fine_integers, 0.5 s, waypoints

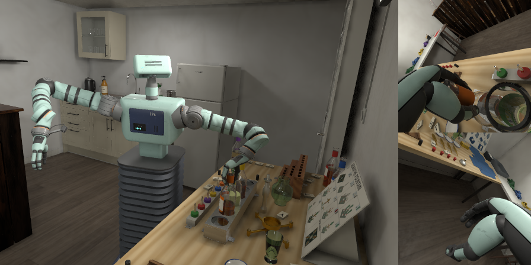R 496 -278 1022, 0 0 -100, 93 37 0, 44, tips 13 11 104, 18 68 105, 3 68 105. L 384 467 1011, 6 -1 -100, -63 77 -5, 21, tips 13 -23 104, 18 -57 105, 4 -56 105. Base. Camera 1332 498 1448, -95 -17 -25, -19 98 6
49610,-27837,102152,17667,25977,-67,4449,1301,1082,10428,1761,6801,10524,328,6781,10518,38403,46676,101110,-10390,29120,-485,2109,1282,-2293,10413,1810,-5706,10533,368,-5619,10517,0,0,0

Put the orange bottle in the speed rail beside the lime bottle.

49595,-27806,102174,17667,25977,-62,4452,1308,1092,10429,1733,6864,10495,355,6710,10514,38371,46650,101056,-10391,29160,-578,2725,1274,-1922,10447,1795,-5955,10550,362,-5975,10554,2,11,-7
